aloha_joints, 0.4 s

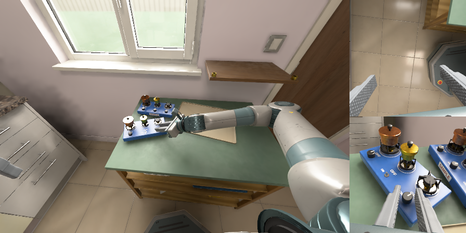R joints 73 41 -95 125 -153 43 56, 593 1 841, 52 63 -57, 77 -64 0, 29. L joints -3 88 33 133 111 -113 47, 331 466 1025, 0 0 -100, 0 -100 0, 128. Torso joints 625. Base. Head -10 43. Camera 135 -12 1355, 72 -12 -69, -17 -99 0
[-0.048, 1.541, 0.580, 2.328, 1.933, -1.970, 0.822, 1.00, 1.273, 0.709, -1.662, 2.175, -2.679, 0.757, 0.984, 0.23, 0.625, 0.000, 0.000, 0.000, -0.168, 0.756]

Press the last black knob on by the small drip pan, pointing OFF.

[-0.047, 1.542, 0.580, 2.328, 1.934, -1.970, 0.823, 1.00, 1.344, 0.778, -1.634, 2.248, -2.618, 0.898, 1.068, 0.23, 0.624, 0.000, 0.000, 0.000, -0.167, 0.756]
